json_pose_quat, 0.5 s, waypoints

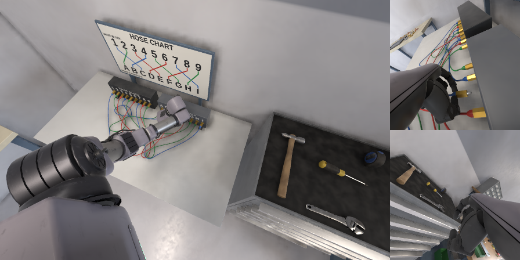R 406 -311 296, 48 -15 -87, 87 20 45, 12, tips 16 27 109, 23 66 110, 5 44 74, -11 40 66, -27 37 59. L 315 587 41, 16 0 -99, 83 -54 13, 0, tips 14 -36 107, 22 -55 109, 5 -45 63, -12 -43 55, -28 -40 51. Base. Head 59 62. Camera 193 55 896, 24 40 -88, 86 -51 0
{"right": {"position": [0.406, -0.311, 0.296], "rotation": [0.240, 0.623, 0.738, 0.099], "gripper": 0.012, "thumb": [0.016, 0.027, 0.109], "index": [0.023, 0.066, 0.110], "middle": [0.005, 0.044, 0.074], "ring": [-0.011, 0.040, 0.066], "little": [-0.027, 0.037, 0.059]}, "left": {"position": [0.315, 0.587, 0.041], "rotation": [0.037, 0.876, 0.477, 0.070], "gripper": 0.000, "thumb": [0.014, -0.036, 0.107], "index": [0.022, -0.055, 0.109], "middle": [0.005, -0.045, 0.063], "ring": [-0.012, -0.043, 0.055], "little": [-0.028, -0.040, 0.051]}, "base": [0.000, 0.000, 0.000], "head": [1.033, 1.083]}

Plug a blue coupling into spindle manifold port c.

{"right": {"little": [-0.027, 0.038, 0.059]}, "left": {"position": [0.331, 0.599, 0.041], "rotation": [0.036, 0.868, 0.491, 0.070], "thumb": [0.018, -0.049, 0.101], "index": [0.021, -0.043, 0.102], "middle": [0.005, -0.045, 0.062], "ring": [-0.012, -0.042, 0.056], "little": [-0.028, -0.040, 0.050]}, "head": [1.030, 1.083]}
